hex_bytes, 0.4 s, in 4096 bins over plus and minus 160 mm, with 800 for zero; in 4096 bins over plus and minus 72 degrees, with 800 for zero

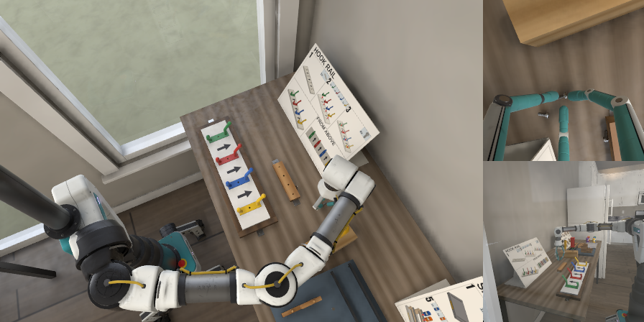R 201 1151 359, 0 100 0, -94 0 35, 17, tips 0 -16 199, 13 7 199, -13 8 199. Base. Camera 1176, -8 90 42, 100 9 0

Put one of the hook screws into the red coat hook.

7FB7FD862800800800E2F800800800800800800800800800800800800
